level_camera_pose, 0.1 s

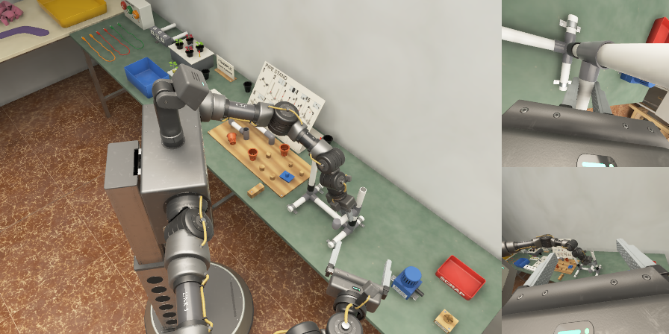R 261 884 472, 37 11 92, 92 7 -38, 110. L 376 1373 909, 39 90 -19, 59 -40 -70, 24. Base. Camera 2294, 0 76 65, 100 0 0
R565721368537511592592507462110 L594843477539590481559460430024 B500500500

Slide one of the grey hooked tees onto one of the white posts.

L594849477539590482560460431000
